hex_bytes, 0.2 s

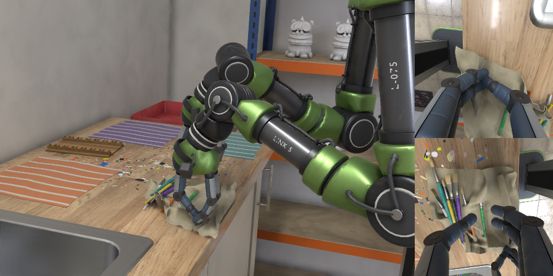R 1 343 1025, 3 100 -1, 94 -3 -34, 22, tips 0 -20 145, 12 20 146, -12 19 147. L 0 395 862, 7 100 -3, -95 8 30, 0, tips 0 2 144, 12 -1 146, -12 -2 146. Base. Camera 1330, 1 27 96, 100 -5 0

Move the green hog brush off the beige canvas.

7E27E07FD800800800D38800800800800800800800800800800800800800800800FFF800800800800800800800800800800800800
